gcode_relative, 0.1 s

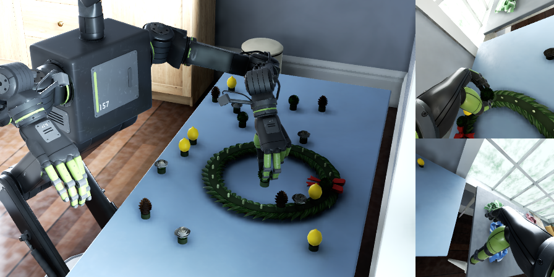R 382 -412 1075, 0 0 -100, 100 0 0, 96, tips 15 -12 123, 21 106 124, 4 106 125, -13 107 122, -28 104 102. L 517 98 912, 0 0 -100, -83 56 0, 27, tips 15 -26 124, 24 -68 125, 5 -69 125, -10 -43 56, -22 -42 51. Base. Camera 1235 -1046 1775, -54 68 -50, 78 63 2

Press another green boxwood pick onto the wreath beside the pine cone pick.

T2 G91 G1 X0.9 Y-2.1 Z-4.2 A-0.3 B0.1 C-0.8 S12.7
